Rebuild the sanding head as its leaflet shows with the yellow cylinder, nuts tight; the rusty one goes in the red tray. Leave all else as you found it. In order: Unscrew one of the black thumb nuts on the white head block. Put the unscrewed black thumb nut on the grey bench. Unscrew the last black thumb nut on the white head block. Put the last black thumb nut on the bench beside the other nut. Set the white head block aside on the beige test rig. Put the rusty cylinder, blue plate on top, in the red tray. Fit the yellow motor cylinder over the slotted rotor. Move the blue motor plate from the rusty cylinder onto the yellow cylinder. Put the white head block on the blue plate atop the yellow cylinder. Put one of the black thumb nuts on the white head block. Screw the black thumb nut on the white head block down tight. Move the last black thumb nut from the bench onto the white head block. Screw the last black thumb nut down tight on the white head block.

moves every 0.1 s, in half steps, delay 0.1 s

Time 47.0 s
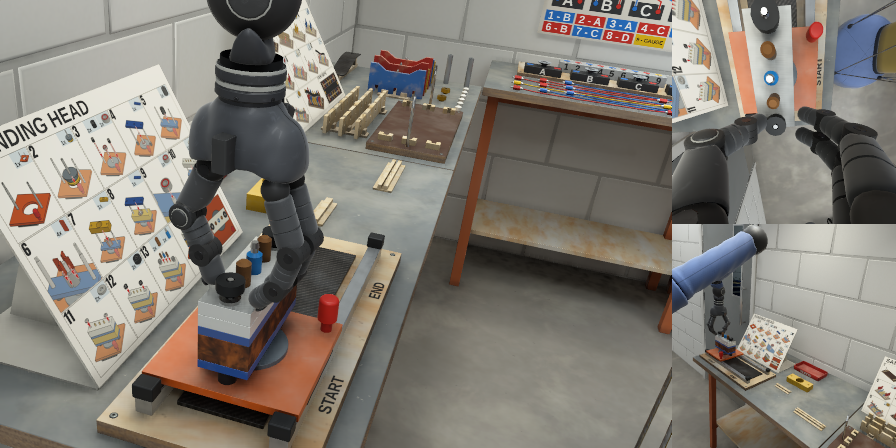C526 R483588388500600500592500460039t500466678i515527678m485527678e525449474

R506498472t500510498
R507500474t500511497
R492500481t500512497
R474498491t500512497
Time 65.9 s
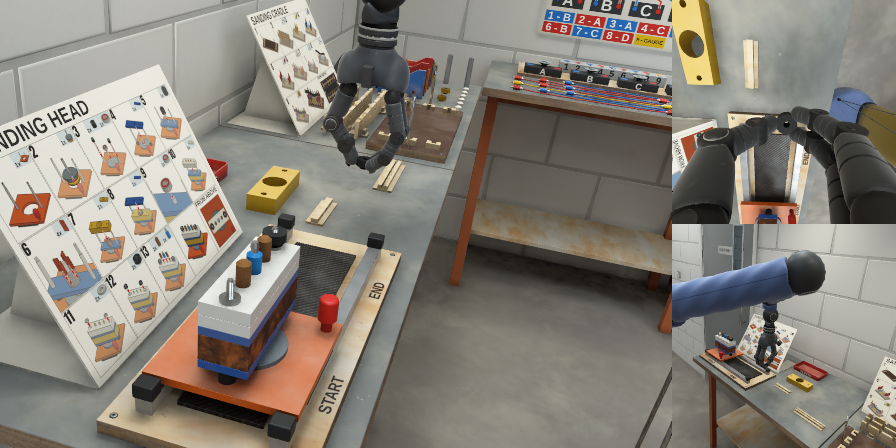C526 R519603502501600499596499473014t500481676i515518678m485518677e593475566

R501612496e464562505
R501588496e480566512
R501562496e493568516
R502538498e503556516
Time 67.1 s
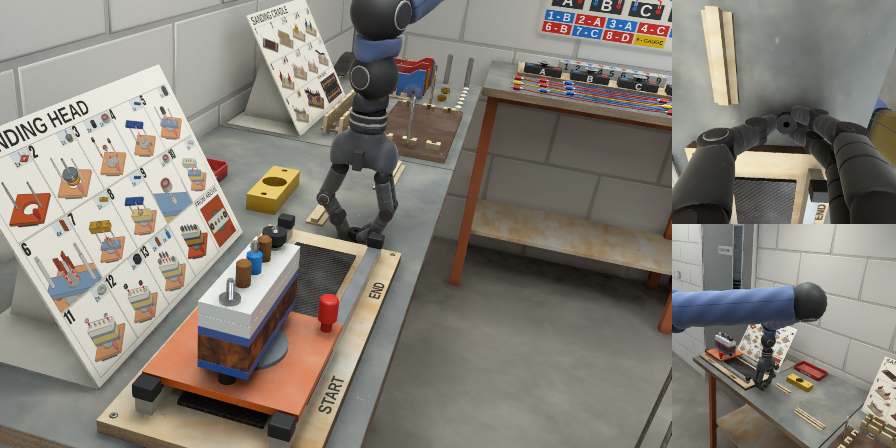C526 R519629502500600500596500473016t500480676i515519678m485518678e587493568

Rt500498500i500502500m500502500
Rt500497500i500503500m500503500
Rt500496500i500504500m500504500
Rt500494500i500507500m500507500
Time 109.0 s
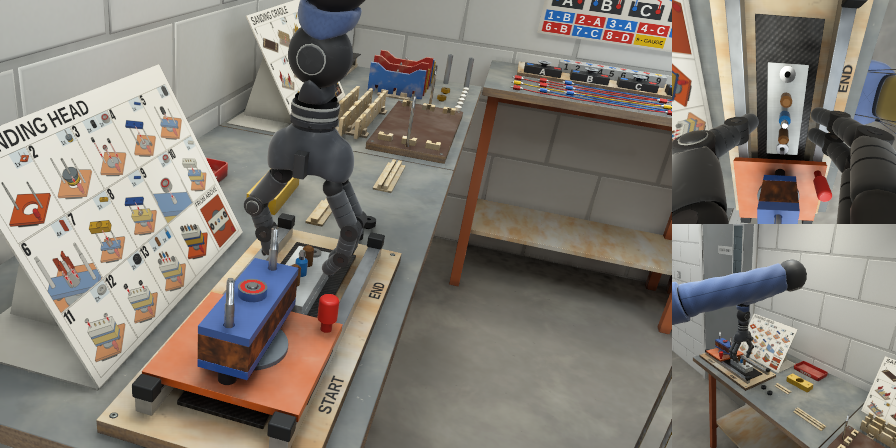C526 R497606447499600500596501472068t500454676i515545678m485545678e545475533

R496382482e525434493
R491394467e512440477
R484416444e489452459
R480440424e470466443
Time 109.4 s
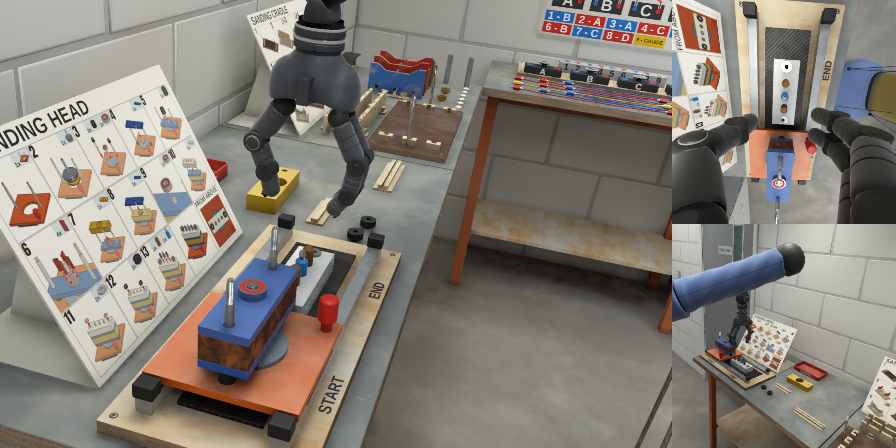C526 R495584441499600500596501472068t500454676i515545678m485545678e548462528

R473464401e449480425
R468482388e438490411
R469494384e436500407
R471502390e441508412
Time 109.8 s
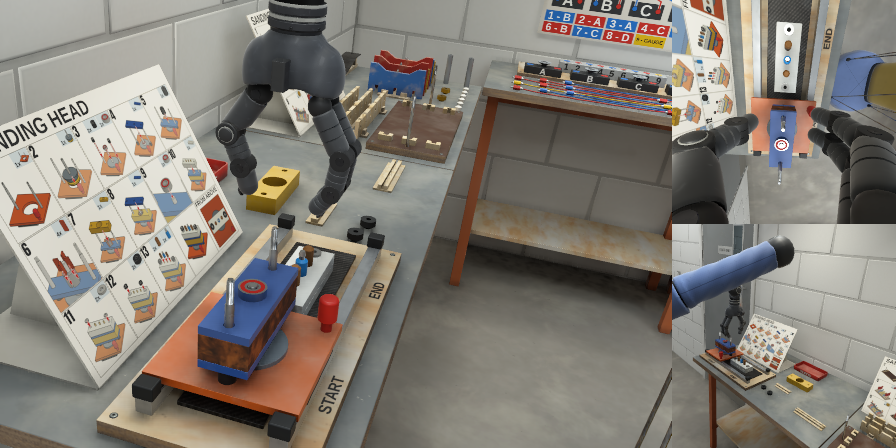C526 R489580419500600501596500472068t500454676i515545678m485545678e536458510

R477518411e448520429
R484538434e456530448
R492564461e463544469
R498582480498502500500e466558485
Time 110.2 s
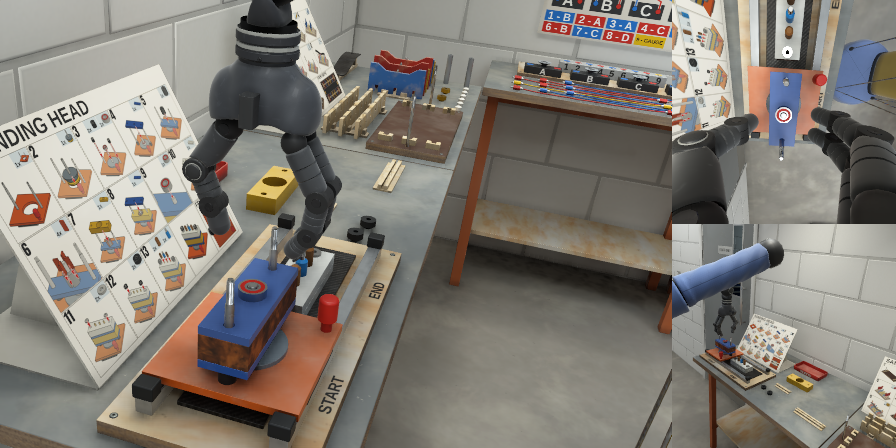C526 R485588405500600501596500472068t500454676i515545678m485545678e526463497

R501582494e472558496
R501570496
R504550497
R504534497
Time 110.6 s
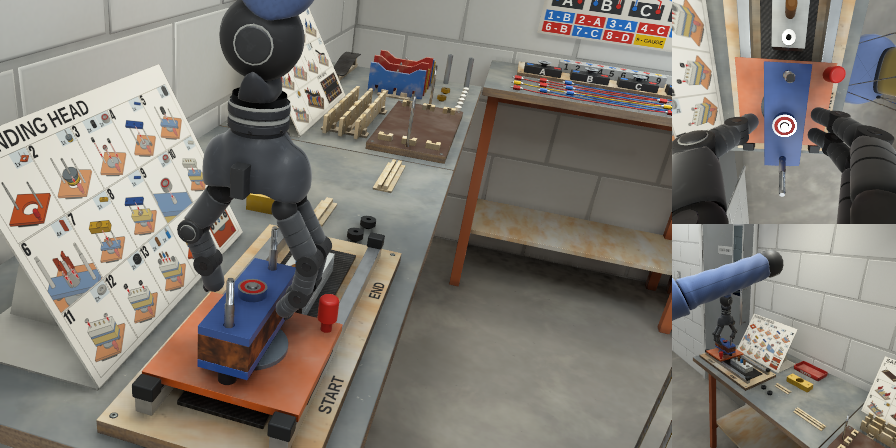C526 R484603404501600500596499471068t500454676i515545678m485545678e521473496

R502516498
R502506498
hold
hold
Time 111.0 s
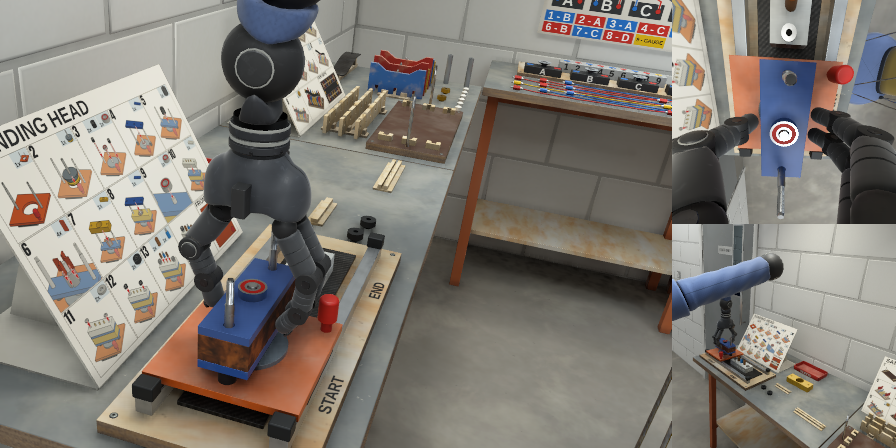C526 R485606404500600500596500471068t500454676i515545678m485545678e520475496

hold
Rt500508500i500492500m500492500
Rt500503500i500498500m500498500
Rt500514497i500489498m500489498
Rt500505500i500495500m500495500
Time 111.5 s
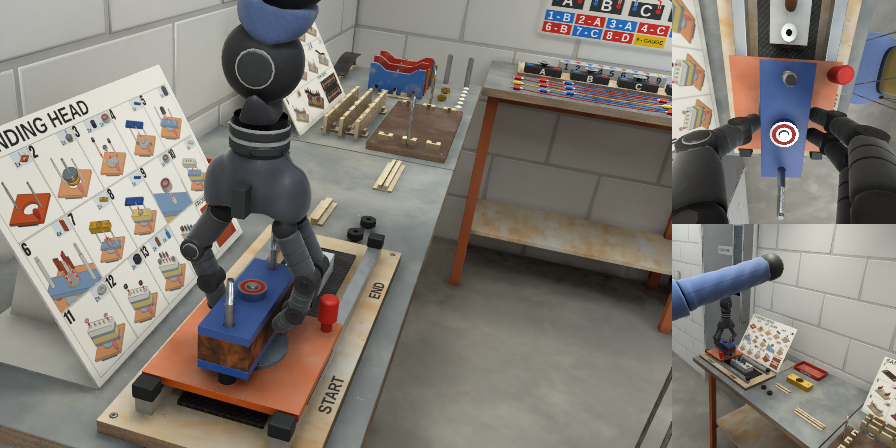C526 R484606404500600500596500471056t500461676i515539678m485539678e520475496

Rt500500501i500496500m500495500
Rt500508499i500495499m500494499
Rt500522494i500485497m500484497
Rt500534487i500475493m500475493
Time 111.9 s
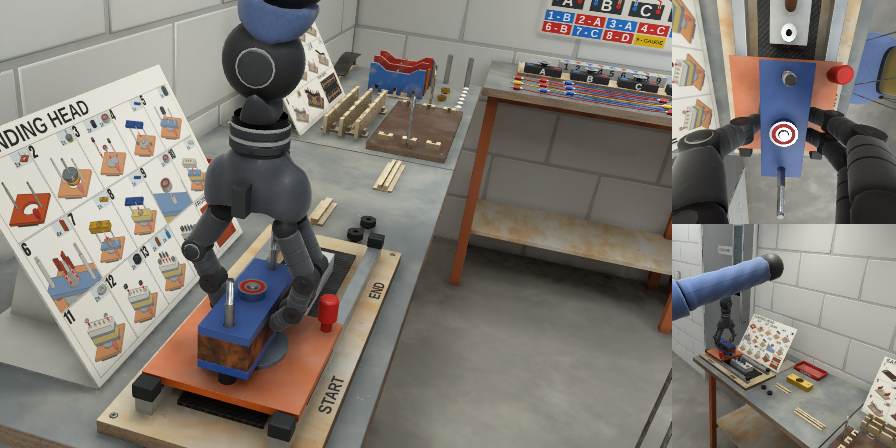C526 R484606404500600500596500471051t500463676i515536678m485537678e520475496

Rt500534488i500475493m500474493
Rt500535487i500473492m500472492
Rt500534487
hold
R502492498
R502484498
R502468498
R504452497
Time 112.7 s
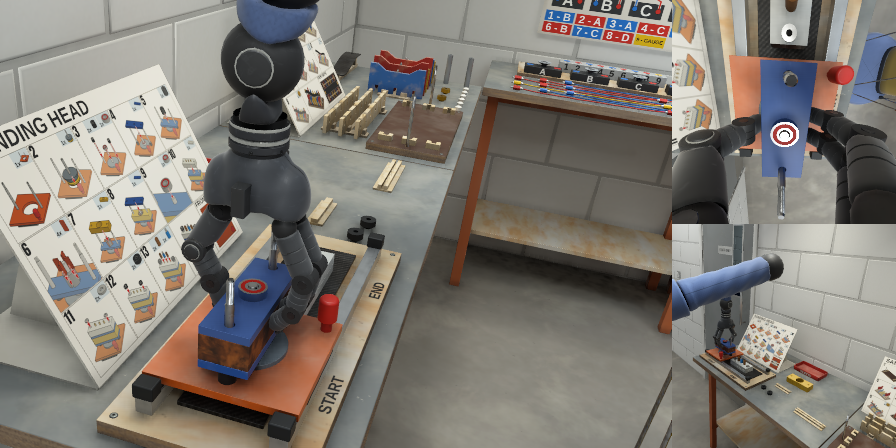C526 R484605404500600500596500471049t500464676i515536677m485536678e521474496

R504436497
R502418498e521454502
R502410498e525446501
R502410498e525450501
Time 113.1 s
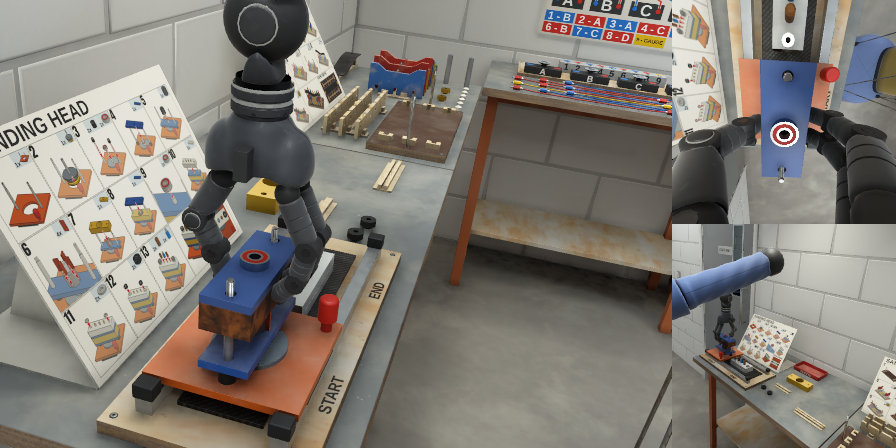C526 R484591404500600500596500471049t500464676i515536677m485536678e525464497

R502418498e521460502
R500426500e521464502
R500442508e520470508
R499462525e518484519
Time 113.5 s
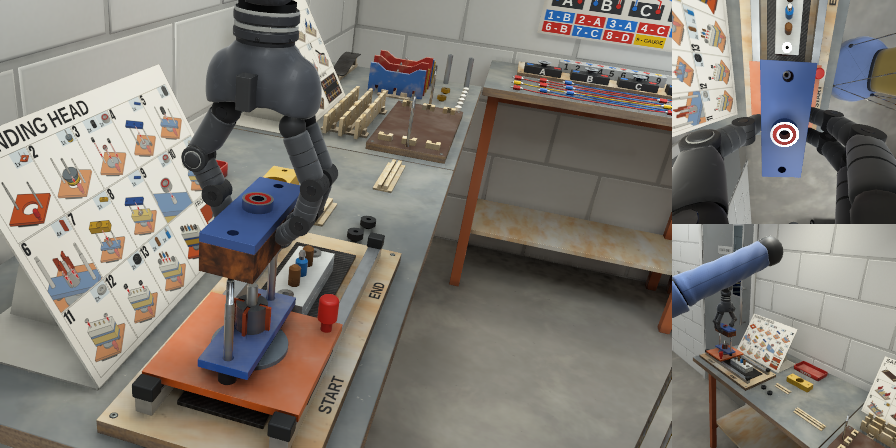C526 R484576404500600500596500471049t500464676i515536677m485536678e530456498

R499476545e522494536
R498488568e527504552
R495494591e536506566
R493494610e547506578
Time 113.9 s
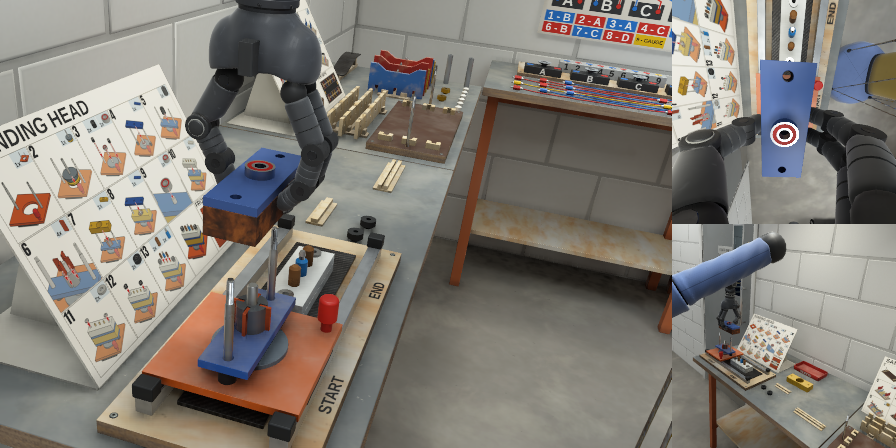C526 R484573416500600500596500471049t500464676i515536677m485536678e536456509

R491494622e554508583
R492494628e556512582
R494494626e557510576
R492492628e558512574
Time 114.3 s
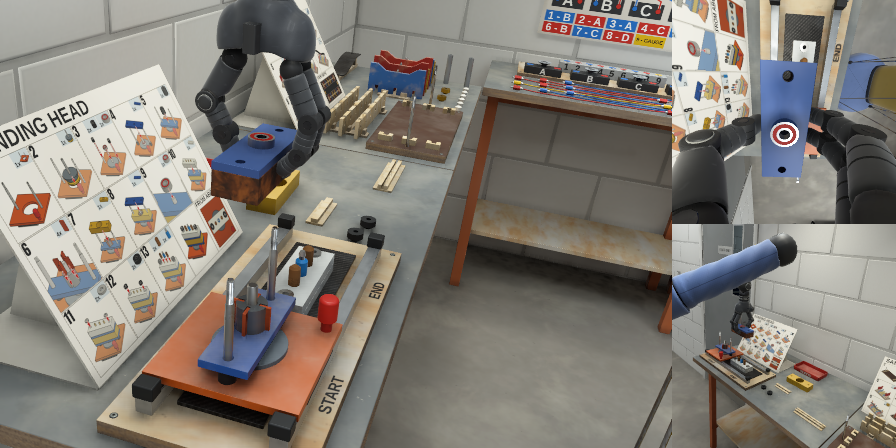C526 R482574442500600499596499471049t500464676i515536677m485536678e549457526

R492492628e557512566
R492492626502500502500e556512560
R492494626e555514556
R492494628e554516554
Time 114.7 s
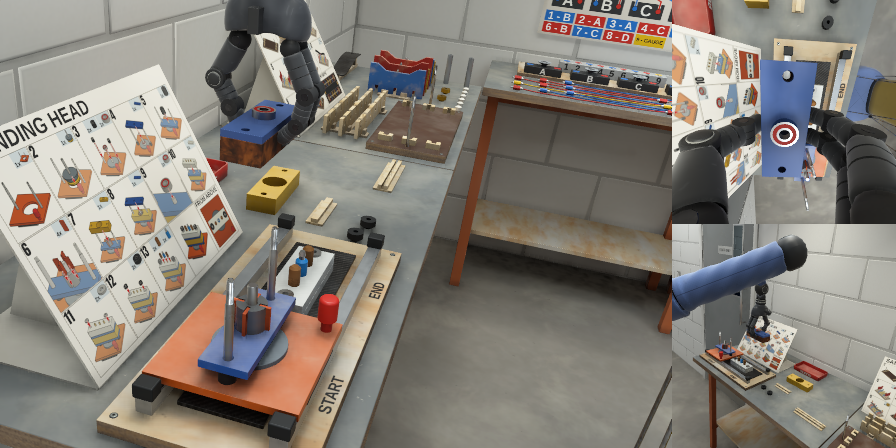C526 R480574470500600499596500472049t500464676i515536677m485536678e561460540

R492492628e551514549
R492492626e546514542
R490494627e540514535
R486494626e535516529
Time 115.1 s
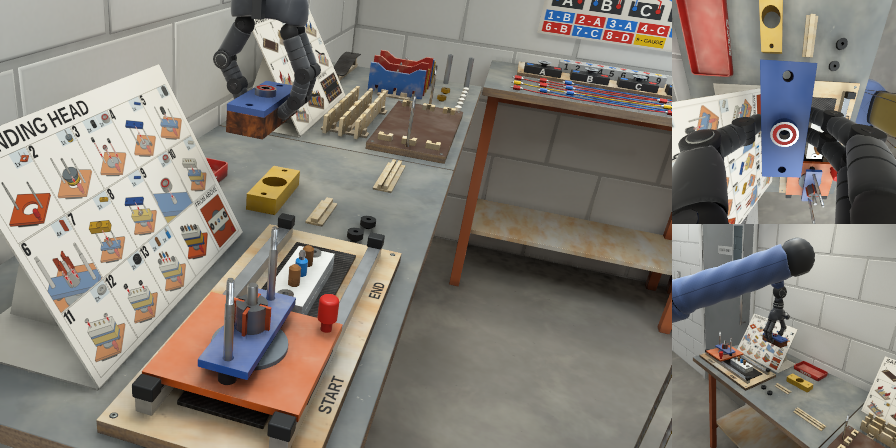C526 R478574497500600499596499472049t500464676i515536677m485536678e572463550

R474492620e518514519
R458492609e496510503
R436492593e470508486
R416494577e444510469
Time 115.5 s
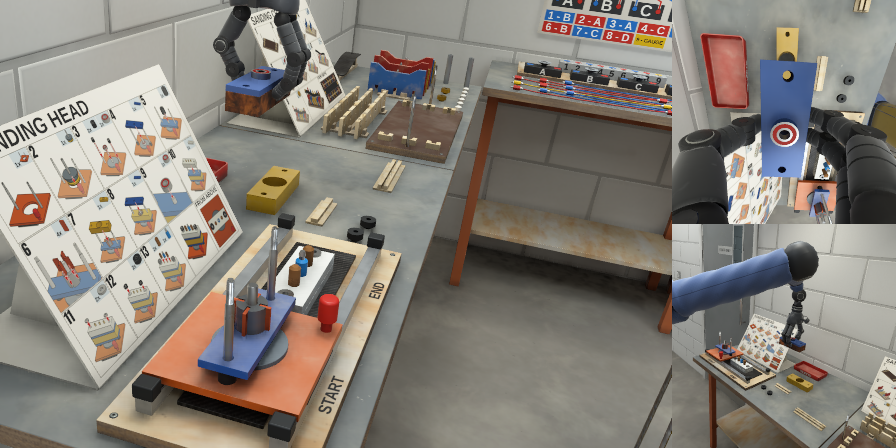C526 R471575522501600499596499471049t500464676i515536677m485536678e573465551

R400496560e422512451
R391500543504498501500e407516436
R396510530e404528434
R412522520e416534442
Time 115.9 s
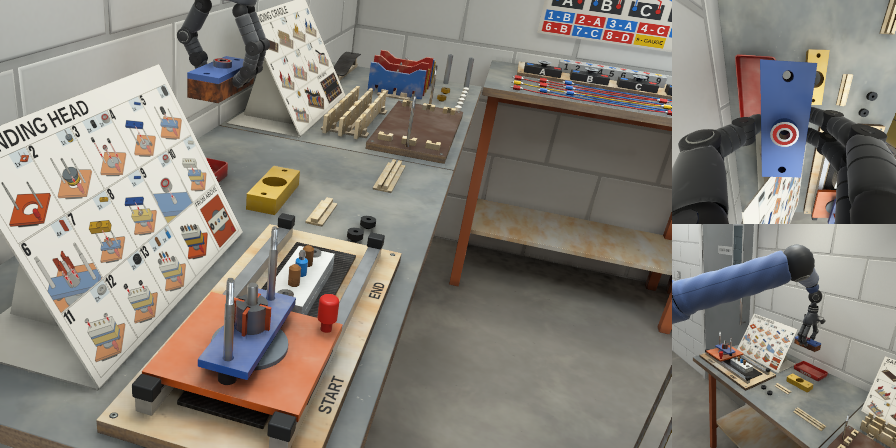C526 R451576535501600499596498472049t500464676i515536677m485536678e556468540

R435544514503500504500e432544457
R453562510e445554471
R470582504e456564485
R485598497e467572497
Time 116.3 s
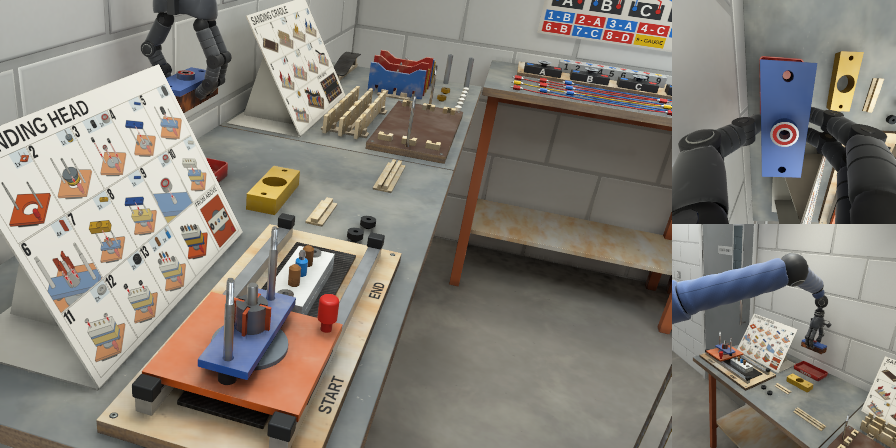C526 R438588539501600500596499472049t500464676i515536677m485536678e545477534

R494600493e477584509
R500588492
R501562494
R501534494
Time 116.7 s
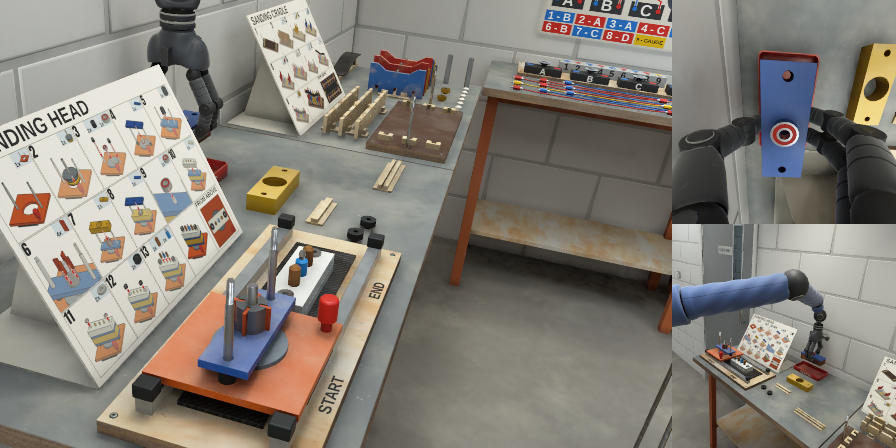C526 R436609539501600500596499472049t500464676i515536677m485536678e542490536

R501512494
hold
R501494496
hold
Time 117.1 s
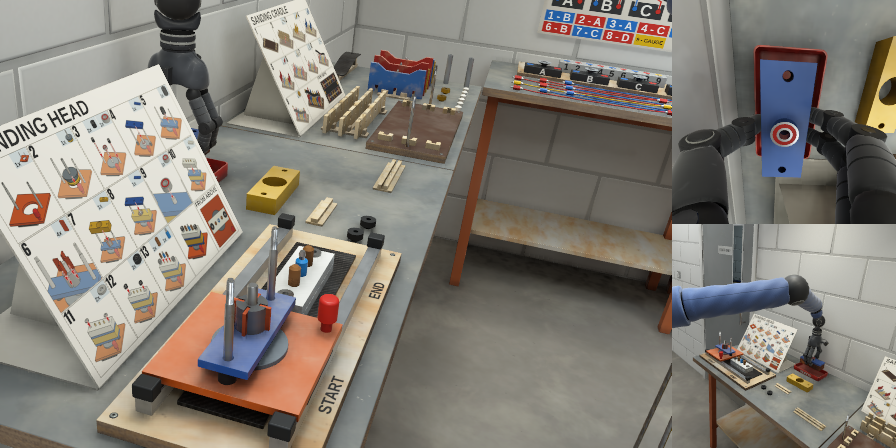C526 R436613539500600500596500472049t500464676i515536677m485536678e542492536

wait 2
R504490497
hold
R504496497
R504504497498500500500
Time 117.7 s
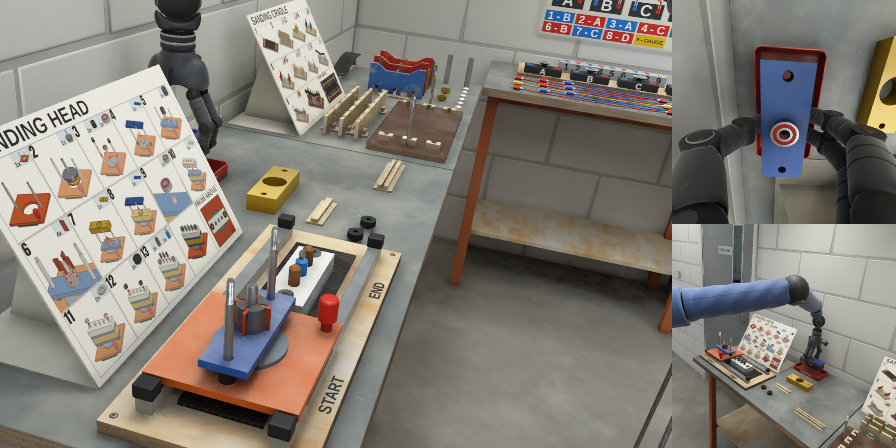C526 R436613539500600500596500472049t500464676i515536677m485536678e542492536

R505518497498502498500
R507532496
R505536497
R504530497
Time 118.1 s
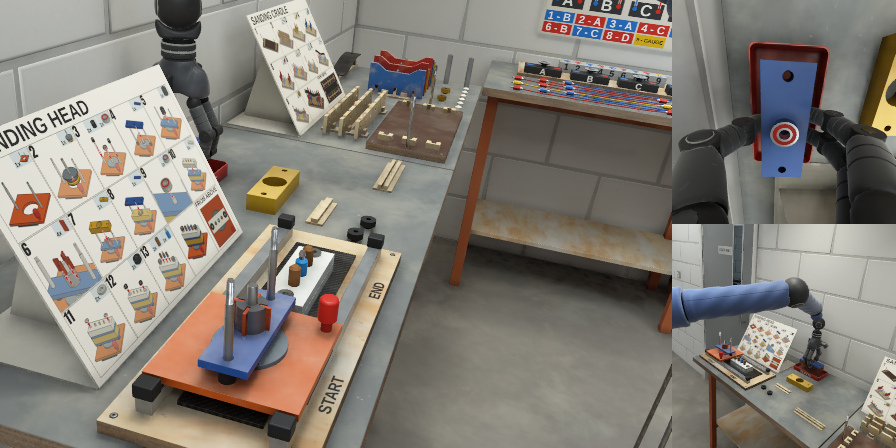C526 R437620539501600499596499472049t500464676i515536677m485536678e541497537

R502516498e489536496
R504510497e492540500
R504506497
R504498497
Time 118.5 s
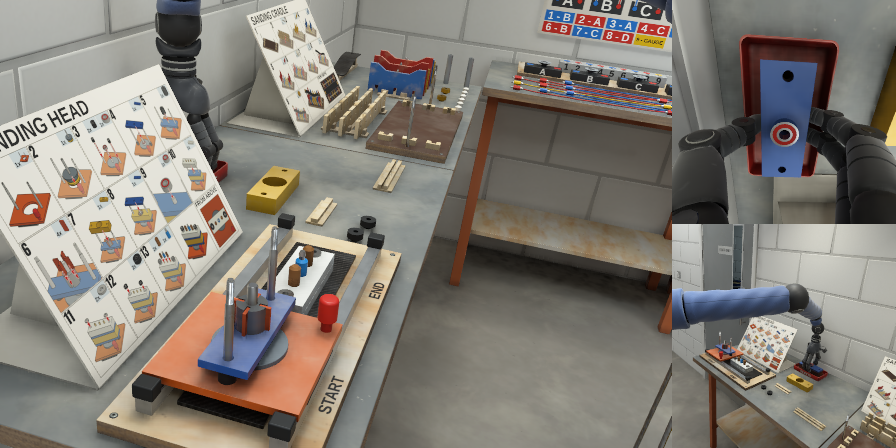C526 R437625539501600499596499472049t500464676i515536677m485536678e541502538

hold
hold
R502498498t500526492i500480495m500479495
Rt500509498i500493499m500493499
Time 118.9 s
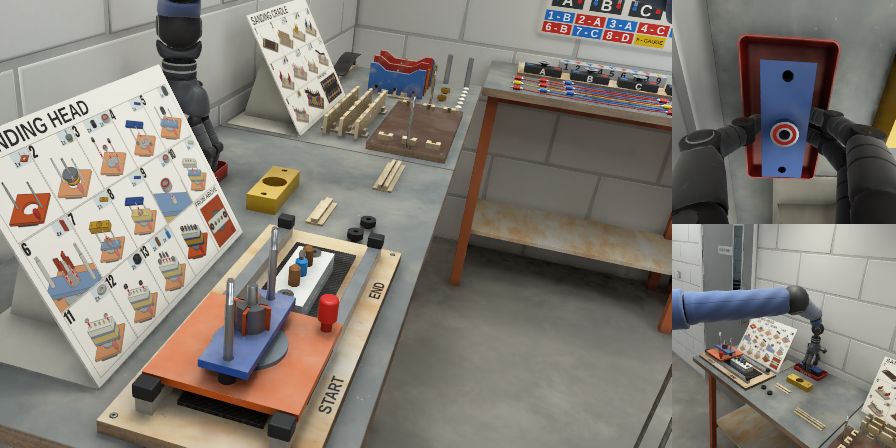C526 R437626539501600499596499472049t500464676i515536677m485536678e541502537

Rt500499500i500501500m500501500
Rt500498500i500502500m500502500
Rt500497500i500503500m500503500
hold
hold
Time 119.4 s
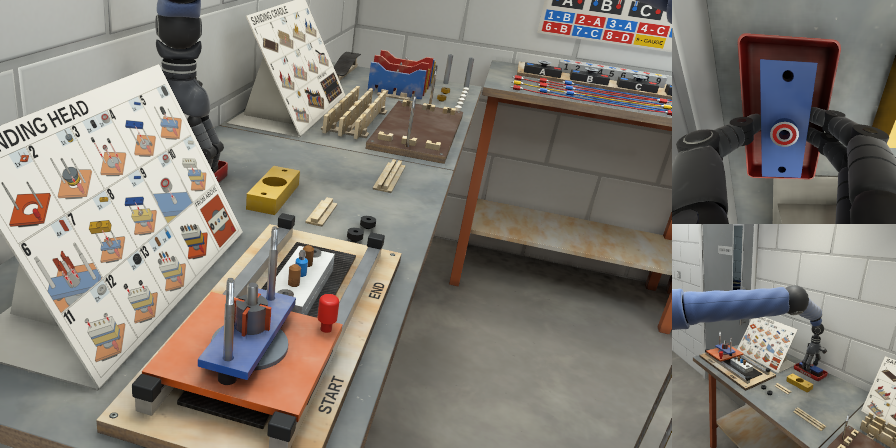C526 R437625539501600499596499472054t500462676i515538677m485538678e541502537

Ri500502500m500502500
R504496497i500503500m500503500
R504484497t500497500
R504466497
R504438497i500501500
R505418497m500500501
